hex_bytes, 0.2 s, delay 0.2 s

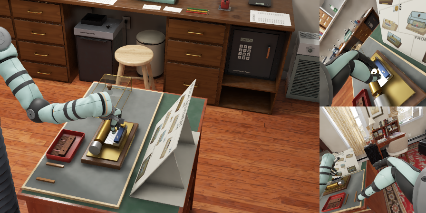R -531 815 824, 50 41 76, 80 10 -59, 81, tips 13 -10 103, 18 89 104, 3 90 105. L -133 957 1182, -1 100 1, -29 1 -96, 15, tips 13 -23 105, 18 -48 105, 4 -52 105. Base. Camera 1894, 2 58 81, 100 -4 0

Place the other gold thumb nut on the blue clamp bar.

8008008008008008000008008008008008008008008008008067F78637FC80B7E5FFD800800800800800800800800800800800800
